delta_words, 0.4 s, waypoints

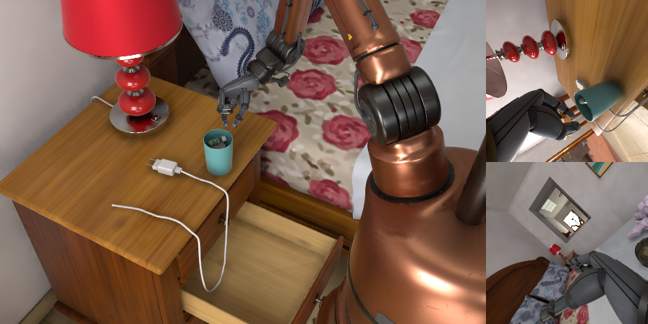R 730 644 1098, -67 -16 73, 73 4 68, 81, tips 13 -10 103, 18 89 104, 3 90 105, -11 90 102. L -33 877 981, -15 62 -77, 96 -10 -27, 2, tips 12 -28 104, 14 -49 106, 5 -37 61, -8 -34 54. Camera 1350, 0 72 70, 100 1 0

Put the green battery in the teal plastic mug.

R right 0 L right 14 up 27 away 7 tipaway 16 tipright 1 open 38t500525500i499473500m500500501r500500502
